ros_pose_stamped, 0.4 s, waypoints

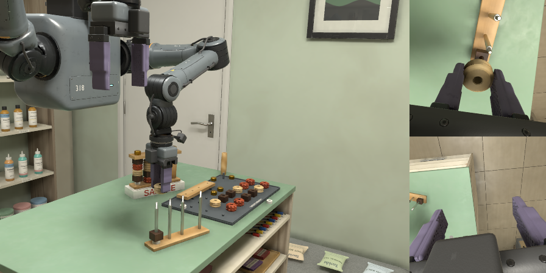R 511 -428 515, 0 0 -100, 0 -100 0, 94. L 346 -26 182, 0 0 -100, 92 -39 0, 38. Base. Camera 926 -977 563, -41 89 -20, 90 43 4
right_pose: {position: {x: 0.5109, y: -0.4281, z: 0.5151}, orientation: {x: 1.000, y: 0.000, z: 0.000, w: 0.001}}
right_gripper: {position: 0.0940}
left_pose: {position: {x: 0.3458, y: -0.0257, z: 0.1823}, orientation: {x: -0.834, y: -0.552, z: 0.000, w: 0.002}}
left_gripper: {position: 0.0382}
base: {forward: 0.0000, left: 0.0000, turn_left: 0.000}

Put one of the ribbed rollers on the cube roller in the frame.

right_pose: {position: {x: 0.5106, y: -0.4282, z: 0.5150}, orientation: {x: 1.000, y: 0.000, z: 0.000, w: 0.000}}
left_pose: {position: {x: 0.3404, y: -0.0707, z: 0.1814}, orientation: {x: -0.834, y: -0.552, z: 0.001, w: 0.000}}
left_gripper: {position: 0.0282}
base: {forward: -0.0002, left: -0.0002, turn_left: 0.000}
